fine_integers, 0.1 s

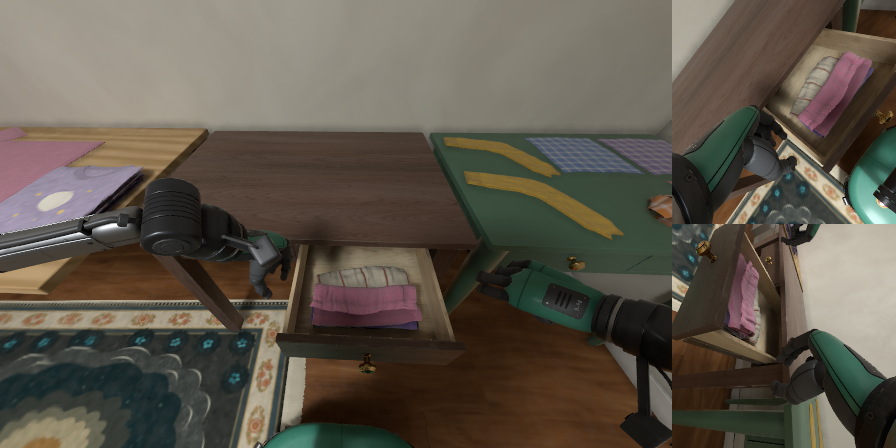R 410 -282 801, 58 -6 -81, 38 90 20, 30, tips 15 23 124, 24 67 125, 6 70 125, -10 40 66, -22 39 59. L 397 130 823, -23 0 -97, -90 38 21, 18, tips 15 -24 124, 15 -70 125, 7 -43 74, -10 -41 66, -21 -39 59. Base. Head 3 32. Camera 195 4 1194, 69 4 -72, 5 -100 -1
40952,-28187,80110,5811,24554,1025,3009,1514,2329,12426,2369,6652,12506,643,7024,12508,-991,4014,6573,-2167,3880,5948,39675,13023,82299,16400,-24415,-1895,1763,1502,-2405,12407,1493,-7017,12505,669,-4319,7427,-992,-4060,6576,-2108,-3945,5950,0,0,0,518,5575

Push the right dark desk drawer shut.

40321,-29044,79526,4576,23713,951,2265,1514,2730,12426,2369,6253,12507,642,6524,12508,-997,4012,6585,-2143,3877,5942,39706,13030,82251,16395,-24410,-1891,1757,1525,-2409,12399,1466,-7055,12506,665,-4323,7441,-1000,-3999,6610,-2076,-3948,5967,-5,6,2,517,5575
